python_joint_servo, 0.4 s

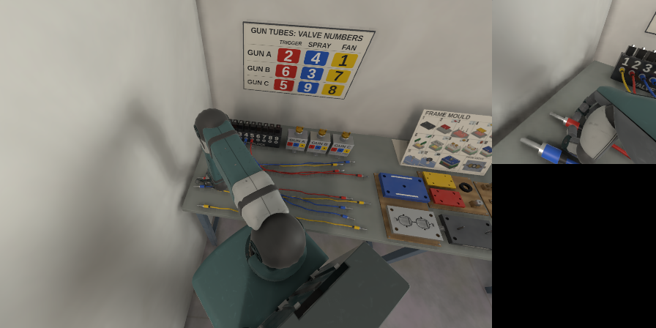R joints 8 78 103 -47 41, 582 -41 -3, 30 36 -88, 77 -64 0, 1, tips 18 35 106, 18 58 108, 7 44 63. Torso joints 832. Base. Head -37 55. Camera -2 130 953, 46 -34 -82, -60 -80 0
arm.servo_j([0.143, 1.362, 1.804, -0.812, 0.720])
arm.gripper.move(0.001)
arm.move_thumb(0.018, 0.035, 0.106)
arm.move_index(0.018, 0.058, 0.108)
arm.move_middle(0.007, 0.044, 0.063)
torso.move(0.832)
base.move(0.000, 0.000, 0.000)
head.move(-0.638, 0.961)

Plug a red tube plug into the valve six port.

arm.servo_j([0.143, 1.300, 1.857, -0.794, 0.729])
arm.gripper.move(0.000)
arm.move_thumb(0.019, 0.048, 0.100)
arm.move_index(0.021, 0.045, 0.100)
arm.move_middle(0.007, 0.045, 0.063)
